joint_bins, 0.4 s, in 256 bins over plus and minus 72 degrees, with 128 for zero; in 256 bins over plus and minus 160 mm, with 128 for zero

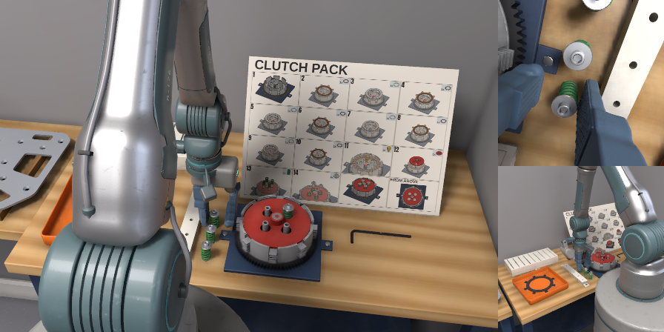R joints -17 35 132 1 13 -1, 401 115 30, -1 0 -100, -30 96 0, 34. Torso joints 258. Camera -203 -259 754, 70 33 -64, 43 -90 0

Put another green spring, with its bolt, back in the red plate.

128 128 128 128 128 128 43 128
